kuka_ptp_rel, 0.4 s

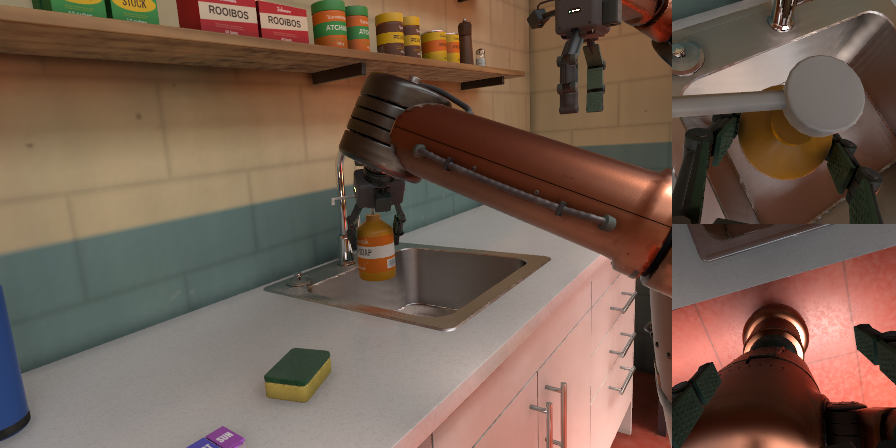R joints 150 74 -91 98 -41 110 -119, 364 -165 1260, 0 0 -100, 0 -100 0, 138. L joints 119 33 -92 79 98 -51 32, 781 -126 1025, 42 -38 -82, -67 -74 1, 82. Torso joints 268. Camera 140 706 1252, 66 -73 -18, -75 -66 -8

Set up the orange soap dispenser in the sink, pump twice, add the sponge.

R: PTP_REL {A1 0.44, A2 -0.11, A3 0.18, A4 -0.38, A5 0.19, A6 0.45, A7 0.14}
L: PTP_REL {A1 -3.86, A2 -8.26, A3 -2.42, A4 -4.75, A5 -2.85, A6 5.78, A7 -0.44}
L: GRIP(69.8)
SET_torso({t1 -3.3})
